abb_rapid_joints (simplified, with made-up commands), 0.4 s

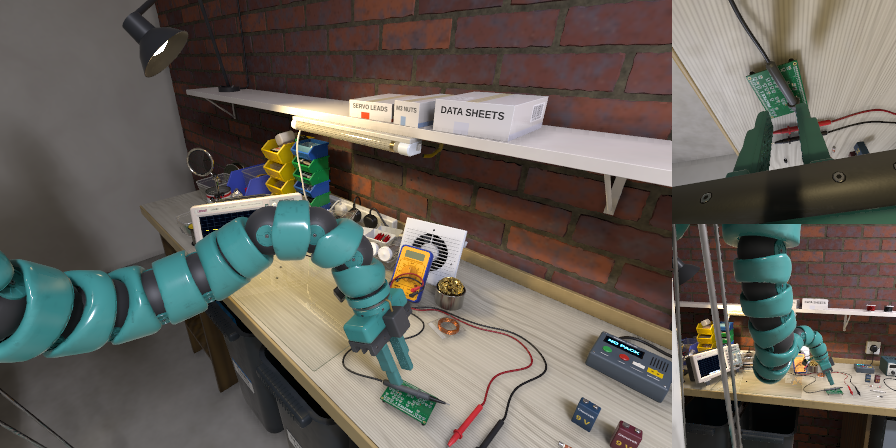R joints 26 9 -17 24 -53 -34 46, 626 -406 864, 12 -41 -90, 98 17 5, 24. Torso joints 750. Camera 292 -644 1331, 58 68 -45, 75 -66 -2
MoveAbsJ [25.6,9.1,-16.9,23.5,-53.3,-33.9,46.2], v10, fine, tool0;
g_MoveTo 24.4;
Set_torso [750.4];

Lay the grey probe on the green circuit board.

MoveAbsJ [25.0,9.5,-19.8,24.4,-60.3,-34.9,42.7], v100, fine, tool0;
